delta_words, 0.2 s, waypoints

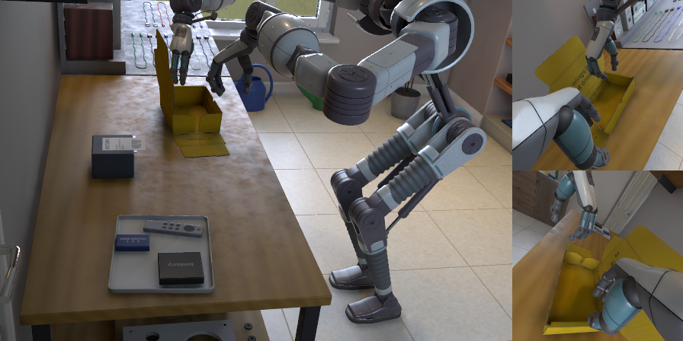R -177 754 1993, 0 100 -2, -12 -2 -99, 33, tips 21 31 154, 30 84 155, 6 85 155. L -3 716 1830, 16 99 -1, 96 -16 -23, 58, tips 21 -19 153, 30 -97 155, 5 -98 155. Base. Camera 1633, 4 48 88, 100 -9 0

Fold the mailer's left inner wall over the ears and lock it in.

R right 6 down 1 near 7 cw 10 open 2t500500500i500501500m500501500 L right 7 up 5 near 41 tipnear 3 cw 7 tipright 3 open 3t501503500i500498500m500498500 B500500500
